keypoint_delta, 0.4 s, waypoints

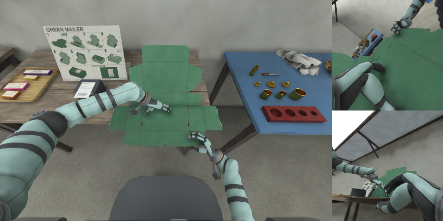R 112 553 197, -93 23 29, 0 -77 64, 34, tips 13 16 104, 18 63 106, 3 63 105. L -44 555 355, 3 100 1, -100 3 -9, 81, tips 13 22 96, 17 -100 98, 4 -101 99. Base. Head 0 48. Camera 1341, 0 83 56, 100 0 0

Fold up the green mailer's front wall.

R494447509513514521513532512t500500500i500500500m500500500 L501509501498498498498501498t496495502i500500500m498501502 B500500500
